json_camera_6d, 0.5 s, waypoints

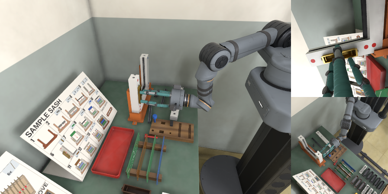R -9 -10 861, -97 -12 20, 15 35 93, 51. Base. Camera 1468, -3 -77 -64
{"arm": {"position": [-0.009, -0.010, 0.861], "rotation": [0.181, -0.929, 0.323, 0.145, 0.350, 0.925], "gripper": 0.051}, "base": [0.000, 0.000, 0.000]}

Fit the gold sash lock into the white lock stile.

{"arm": {"position": [-0.009, -0.010, 0.861], "rotation": [0.183, -0.929, 0.323, 0.144, 0.350, 0.926], "gripper": 0.014}, "base": [0.000, 0.000, 0.000]}
